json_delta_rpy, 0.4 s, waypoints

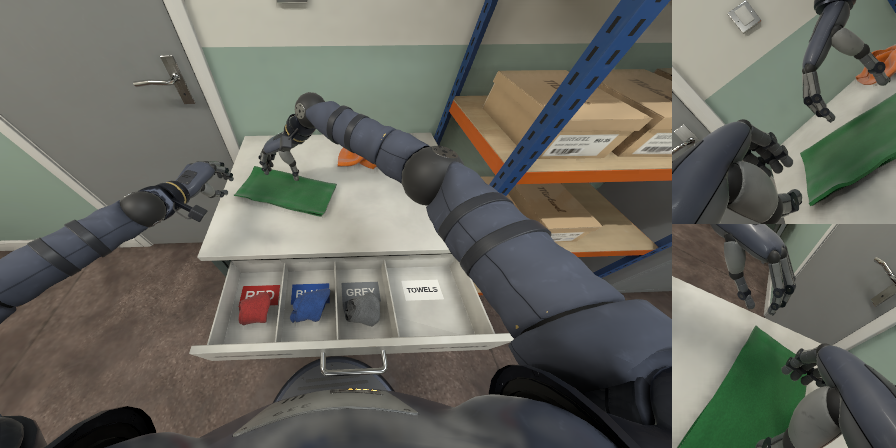R 670 110 879, 1 2 -100, 39 92 2, 80, tips 15 -1 125, 21 94 125, 4 94 125, -12 95 122, -27 96 107. L 637 266 876, 53 -21 -82, -76 31 -58, 27, tips 15 -26 125, 21 -67 126, 4 -68 125, -12 -68 121, -27 -70 109. Base. Head -5 52. Camera 125 -6 1313, 61 -5 -79, -9 -100 0

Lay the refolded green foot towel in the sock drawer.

{"right": {"position": {"x": 0.4, "y": 1.6, "z": -57.9}, "rotation": {"roll": 0.0, "pitch": 0.0, "yaw": 1.0}, "thumb": {"thumb_x": 0.0, "thumb_y": 0.1, "thumb_z": 0.0}, "index": {"index_x": 0.0, "index_y": 0.2, "index_z": 0.0}, "middle": {"middle_x": 0.1, "middle_y": -0.1, "middle_z": -0.1}, "ring": {"ring_x": -0.1, "ring_y": -0.2, "ring_z": 0.3}, "little": {"little_x": 0.1, "little_y": 0.1, "little_z": -0.1}}, "left": {"position": {"x": -0.2, "y": -0.2, "z": -0.6}, "thumb": {"thumb_x": 0.0, "thumb_y": 0.5, "thumb_z": 0.0}, "index": {"index_x": 0.0, "index_y": 0.1, "index_z": 0.0}, "middle": {"middle_x": 0.0, "middle_y": 0.1, "middle_z": 0.0}, "ring": {"ring_x": 0.1, "ring_y": 0.1, "ring_z": 0.7}, "little": {"little_x": -0.2, "little_y": 0.1, "little_z": 0.2}}, "head": {"pan": 0.1, "tilt": 0.0}}
